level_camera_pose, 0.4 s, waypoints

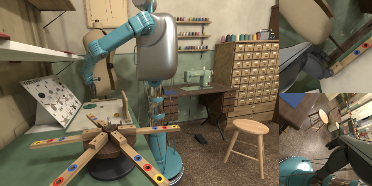R 174 329 1288, -9 96 -27, 98 4 -18, 96, tips 15 -12 123, 21 106 124, 4 106 125. L -400 260 1074, 0 100 0, 21 0 -98, 29, tips 15 -25 125, 24 -68 125, 7 -69 125. Base. Camera 329, -1 24 97, 100 5 0
R544582572491596473598504482096t500500500i500500500m500500500 L400565519500600500521500402029t500500500i500500500m500500500 B500500500

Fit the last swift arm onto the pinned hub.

L400569518500600500521500402029m500501500
